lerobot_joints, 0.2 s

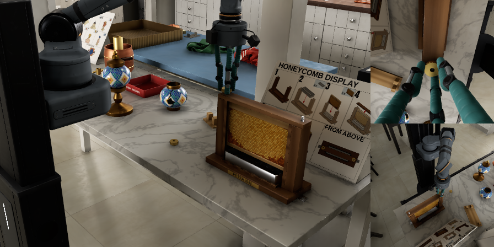R joints -63 105 53 52 -27 90 156, 493 -181 990, 0 0 -100, -69 -73 0, 28. Torso joints 788. Base. Camera -420 -992 1424, 61 67 -42, 74 -67 1
{"j1.pos": -63.3, "j2.pos": 104.8, "j3.pos": 52.8, "j4.pos": 51.8, "j5.pos": -26.6, "j6.pos": 89.7, "j7.pos": 155.5, "grip.pos": 22, "t1.pos": 787.6, "forward.pos": 0.0, "left.pos": 0.0, "turn_left.pos": 0.0}

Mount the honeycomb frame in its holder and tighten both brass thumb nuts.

{"j1.pos": -63.3, "j2.pos": 104.8, "j3.pos": 52.9, "j4.pos": 51.7, "j5.pos": -26.6, "j6.pos": 89.8, "j7.pos": 156.9, "grip.pos": 14, "t1.pos": 787.6, "forward.pos": 0.0, "left.pos": 0.2, "turn_left.pos": 0.0}
